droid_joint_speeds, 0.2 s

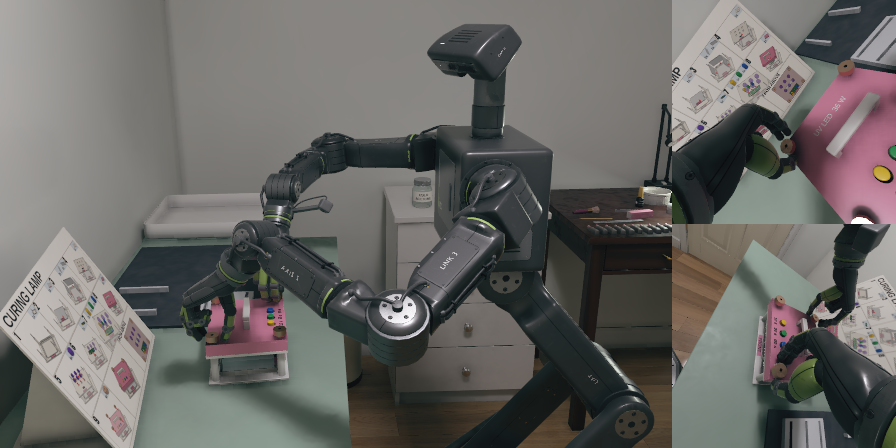R joints 85 28 -91 100 85 -50 -1, 456 27 106, 0 0 -100, 29 96 0, 33, tips 15 23 124, 23 70 125, 6 71 125, -10 41 65, -22 39 59. L joints 57 44 -52 99 52 -73 26, 564 201 105, 0 0 -100, -95 30 0, 32, tips 15 -23 124, 24 -70 126, 7 -71 125, -10 -40 65, -22 -40 59. Torso joints 385. Base. Camera 357 1273 661, -2 -95 -31, -100 3 -2

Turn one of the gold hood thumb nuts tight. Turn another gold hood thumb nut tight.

[-0.30, -0.27, 0.48, -0.75, 1.15, -0.75, -2.42, 0.66, 0.000, 0.000, 0.000, 0.000, 0.000, 0.000, 0.000, 0.000, 0.000, 0.000, -0.005, 0.003, -0.001, -0.001, 0.005, 0.00, -0.30, -0.08, 0.19, -0.98, -0.86, 1.73, 0.67, 0.000, 0.000, 0.000, 0.000, 0.000, 0.000, 0.000, 0.000, 0.000, 0.000, -0.005, 0.006, 0.000, 0.000, 0.000, -0.002, 0.000, 0.000, 0.00]
